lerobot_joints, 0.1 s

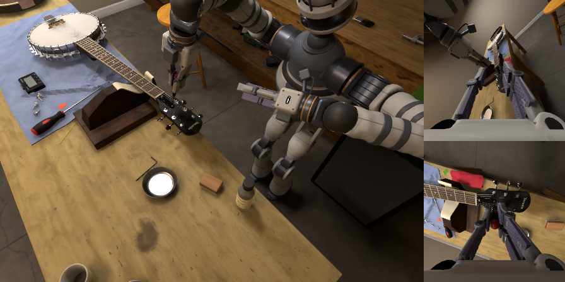R joints 153 5 56 44 -54 -103 14, 510 -145 188, 14 -18 -97, -23 95 -21, 13. L joints 146 61 73 120 -20 -21 83, 399 31 216, 28 -95 -17, -66 -6 -75, 35. Torso joints 398. Camera 780 349 670, -37 -45 -81, -77 63 0
{"right_j1.pos": 153.4, "right_j2.pos": 5.0, "right_j3.pos": 55.5, "right_j4.pos": 44.3, "right_j5.pos": -53.5, "right_j6.pos": -103.2, "right_j7.pos": 14.5, "right_grip.pos": 11, "left_j1.pos": 145.8, "left_j2.pos": 60.7, "left_j3.pos": 73.1, "left_j4.pos": 120.4, "left_j5.pos": -20.0, "left_j6.pos": -21.4, "left_j7.pos": 83.0, "left_grip.pos": 29, "t1.pos": 398.3}

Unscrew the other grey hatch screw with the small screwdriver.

{"right_j1.pos": 154.1, "right_j2.pos": 4.6, "right_j3.pos": 53.8, "right_j4.pos": 44.5, "right_j5.pos": -51.8, "right_j6.pos": -102.6, "right_j7.pos": 42.0, "right_grip.pos": 0, "left_j1.pos": 145.8, "left_j2.pos": 60.8, "left_j3.pos": 73.0, "left_j4.pos": 120.5, "left_j5.pos": -20.0, "left_j6.pos": -21.4, "left_j7.pos": 82.9, "left_grip.pos": 29, "t1.pos": 398.3}
